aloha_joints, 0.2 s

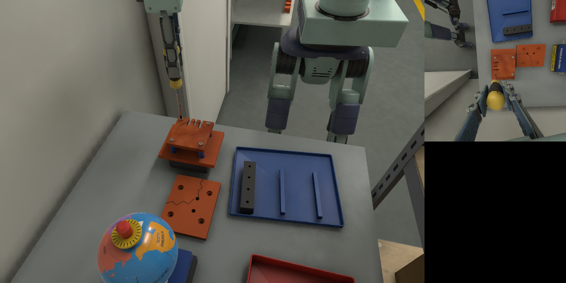R joints 84 45 60 84 -40 73 -117, 405 -403 261, 1 -1 -100, 99 13 0, 32. Torso joints 397. Base. Camera 902 -241 589, -65 -12 -75, -14 99 -3
[1.460, 0.788, 1.047, 1.465, -0.702, 1.281, -2.051, 0.23, 0.397, 0.000, 0.000, 0.000]

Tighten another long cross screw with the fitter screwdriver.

[1.404, 0.744, 0.937, 1.456, -0.615, 1.244, -1.642, 0.17, 0.397, 0.000, 0.000, 0.000]
